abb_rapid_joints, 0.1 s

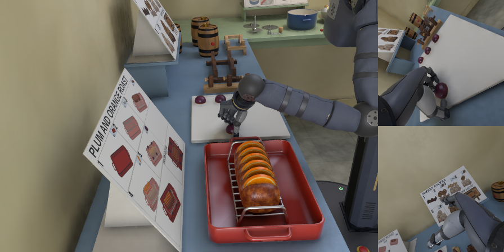R joints 38 67 -12 140 -125 59 -67, 480 -179 429, 42 84 -35, 90 -43 5, 96, tips 15 -12 123, 21 106 124, 4 106 125, -13 107 122, -28 104 102. L joints 0 33 4 108 65 -82 -73, 447 284 15, 25 6 -97, -21 98 0, 31, tips 16 -15 107, 16 -78 108, 6 -44 74, -10 -40 66, -21 -39 60. Torso joints 766. Base. Camera 412 1250 591, 15 -86 -50, -99 -14 -6
T_ROB_R: MoveAbsJ [37.7,67.0,-12.0,140.4,-124.5,58.8,-67.0], vmax, fine, tool0;
T_ROB_R: g_MoveTo 96.0;
T_ROB_R: Set_thumb [14.9,-12.0,123.1];
T_ROB_R: Set_index [21.1,105.6,124.2];
T_ROB_R: Set_middle [3.9,106.3,125.3];
T_ROB_R: Set_ring [-12.5,106.7,121.6];
T_ROB_R: Set_little [-28.1,104.4,102.2];
T_ROB_L: MoveAbsJ [0.2,32.5,3.8,108.5,64.5,-82.1,-72.9], vmax, fine, tool0;
T_ROB_L: g_MoveTo 30.7;
T_ROB_L: Set_thumb [15.7,-15.2,107.5];
T_ROB_L: Set_index [15.8,-78.2,107.9];
T_ROB_L: Set_middle [6.0,-43.7,74.2];
T_ROB_L: Set_ring [-9.9,-40.2,65.8];
T_ROB_L: Set_little [-21.3,-38.9,59.7];
Set_torso [766.0];
Set_base [0.0,0.0,0.0];

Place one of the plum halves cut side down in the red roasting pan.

T_ROB_L: MoveAbsJ [0.2,32.4,3.7,108.4,64.4,-82.0,-72.9], vmax, fine, tool0;
T_ROB_L: g_MoveTo 24.3;
T_ROB_L: Set_thumb [16.7,-19.2,106.5];
T_ROB_L: Set_index [16.8,-73.3,107.9];
T_ROB_L: Set_middle [6.0,-43.7,74.3];
T_ROB_L: Set_ring [-9.9,-40.2,65.9];
T_ROB_L: Set_little [-21.0,-38.9,59.8];
Set_base [0.1,0.0,0.0];
